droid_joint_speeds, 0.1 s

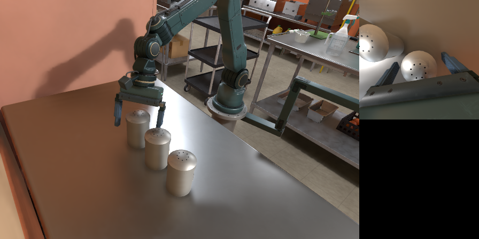R joints 16 21 103 -15 40 -28, 485 -75 64, 30 13 -95, 40 -91 0, 110. Camera 892 314 496, -69 -43 -58, -58 81 10

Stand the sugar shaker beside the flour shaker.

[0.09, -0.25, -0.08, -0.12, 0.33, 0.06, 0.00]
